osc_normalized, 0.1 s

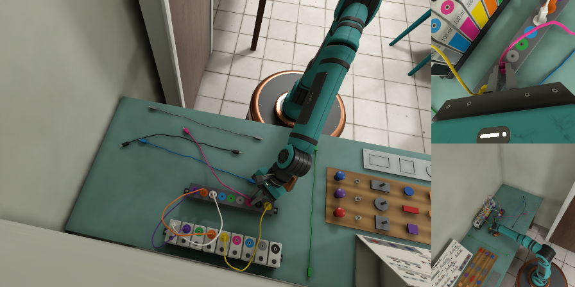R 783 81 69, 57 -18 -80, -31 -95 0, 12. Camera 1042 87 1002, -35 -23 -91, -59 81 2

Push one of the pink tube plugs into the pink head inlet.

[0.000, 0.000, 0.000, 0.000, 0.000, 0.000, 1.00]
